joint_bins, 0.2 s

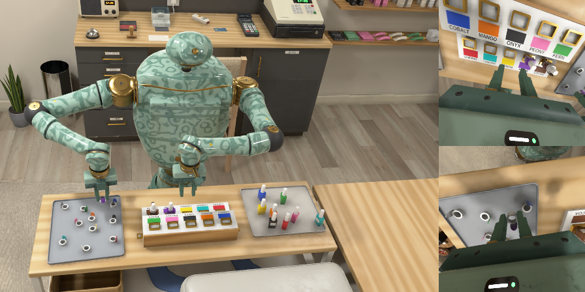R joints 69 76 -75 131 107 -100 78, 362 -302 59, 1 0 -100, -13 99 0, 22. L joints 98 11 -90 99 125 -110 125, 433 4 135, 1 -1 -100, 4 -100 1, 32. Torso joints 320. Base. Camera 1553 -163 1268, -76 18 -62, 15 98 9

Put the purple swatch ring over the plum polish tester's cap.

132 124 130 130 135 120 112 0 128 156 129 151 129 126 125 74 128 128 128 128
